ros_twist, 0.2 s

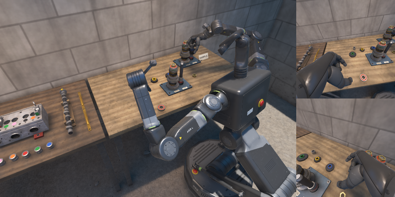R 533 -116 219, 1 50 -87, 100 -2 0, 49, tips 15 3 125, 15 90 126, 6 43 74, -10 40 66, -22 39 60. L 349 415 255, 0 -50 -87, -100 0 0, 26, tips 15 -18 125, 15 -75 125, 7 -43 74, -10 -40 66, -22 -39 59. Base. Camera -269 820 842, 62 -41 -67, -59 -80 -5

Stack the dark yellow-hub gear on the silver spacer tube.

right_twist: {linear: {x: 0.082, y: 0.204, z: -0.118}, angular: {x: 0.00, y: -0.03, z: 0.27}}
right_gripper: {position: 0.049}
right_thumb: {thumb_x: 0.000, thumb_y: 0.000, thumb_z: 0.000}
right_index: {index_x: 0.000, index_y: 0.000, index_z: 0.000}
right_middle: {middle_x: 0.000, middle_y: 0.000, middle_z: 0.000}
right_ring: {ring_x: 0.000, ring_y: 0.000, ring_z: 0.000}
right_little: {little_x: 0.000, little_y: 0.000, little_z: 0.000}
left_twist: {linear: {x: 0.000, y: 0.000, z: 0.000}, angular: {x: 0.00, y: 0.00, z: 0.00}}
left_gripper: {position: 0.026}
left_thumb: {thumb_x: 0.000, thumb_y: 0.000, thumb_z: 0.000}
left_index: {index_x: 0.000, index_y: 0.000, index_z: 0.000}
left_middle: {middle_x: 0.000, middle_y: 0.000, middle_z: 0.000}
left_ring: {ring_x: 0.000, ring_y: 0.000, ring_z: 0.000}
left_little: {little_x: 0.000, little_y: 0.000, little_z: 0.000}
cmd_vel: {linear: {x: 0.000, y: 0.000}, angular: {z: 0.00}}
